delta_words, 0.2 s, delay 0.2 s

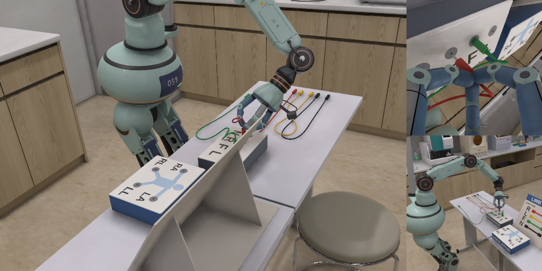R 81 575 1053, -69 66 -30, -60 -75 -26, 1, tips 0 -9 131, 9 2 134, -8 2 134. Base. Camera 1417, -3 49 87, 100 6 0

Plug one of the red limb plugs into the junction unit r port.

R left 5 down 6 away 1 tipnear 1 close 1t500502499i489497493m511497493
